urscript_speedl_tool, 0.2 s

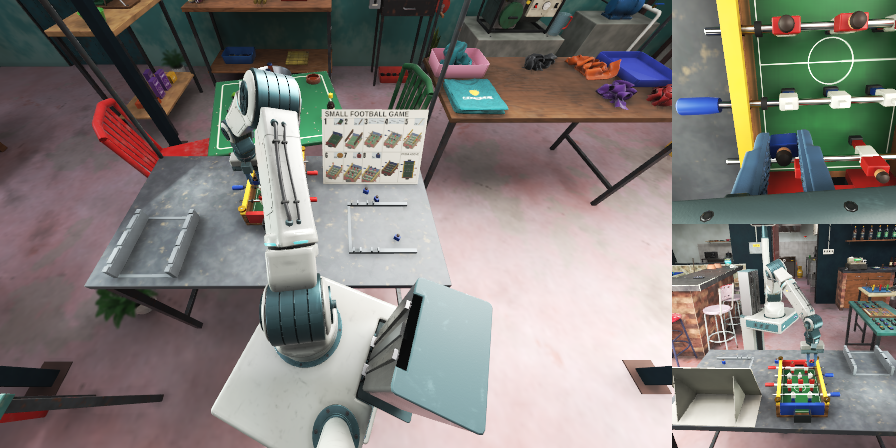R -306 683 658, -1 100 -1, 100 1 8, 22. Base. Head -67 56. Camera 811, 0 83 56, 100 0 0

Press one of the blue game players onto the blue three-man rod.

speedl(in_tool([0.067, 0.028, 0.046, 0.00, 0.00, 0.16]), a=5)
rq_move(228)
set_base([0.000, 0.000, 0.00])
set_head([0.00, 0.00])
